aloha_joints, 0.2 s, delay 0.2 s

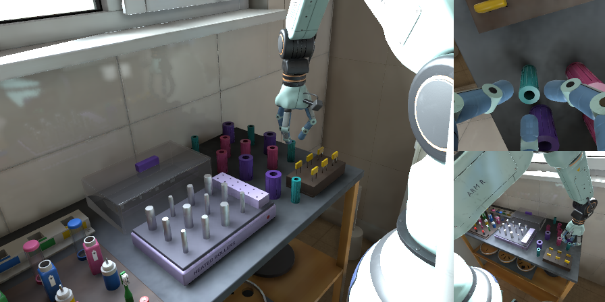R joints 32 45 90 6 40 -84, 450 -302 840, 0 0 -100, 68 73 0, 34, tips 0 -26 146, 21 12 147, -21 12 147. Torso joints 283. Base. Camera -95 445 1272, 66 -60 -46, -69 -72 -5
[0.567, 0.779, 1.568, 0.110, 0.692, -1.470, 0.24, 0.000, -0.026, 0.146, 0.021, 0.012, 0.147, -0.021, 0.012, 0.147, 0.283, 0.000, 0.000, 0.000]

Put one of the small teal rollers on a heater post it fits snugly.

[0.565, 0.814, 1.563, 0.116, 0.659, -1.473, 0.12, 0.000, -0.018, 0.146, 0.015, 0.008, 0.147, -0.014, 0.008, 0.147, 0.283, 0.000, 0.000, 0.000]
